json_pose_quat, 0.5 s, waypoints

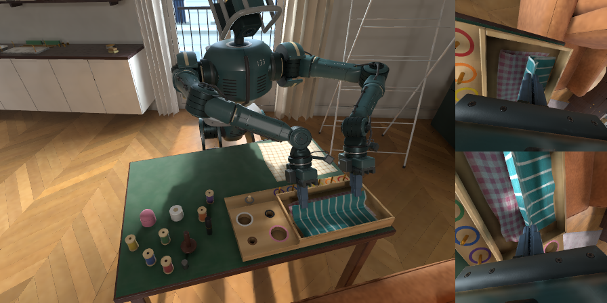R 578 56 61, 44 0 -90, 90 1 44, 2. L 578 238 64, 44 0 -90, 90 1 44, 2. Base. Camera 1037 -274 666, -78 16 -61, 23 97 -3
{"right": {"position": [0.578, 0.056, 0.061], "rotation": [0.160, 0.686, 0.691, 0.159], "gripper": 0.002}, "left": {"position": [0.578, 0.238, 0.064], "rotation": [0.162, 0.687, 0.690, 0.159], "gripper": 0.002}, "base": [0.000, 0.000, 0.000]}

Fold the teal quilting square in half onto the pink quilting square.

{"right": {"position": [0.556, 0.055, 0.042], "rotation": [0.154, 0.688, 0.694, 0.149], "gripper": 0.003}, "left": {"position": [0.558, 0.238, 0.044], "rotation": [0.154, 0.689, 0.693, 0.150], "gripper": 0.003}}
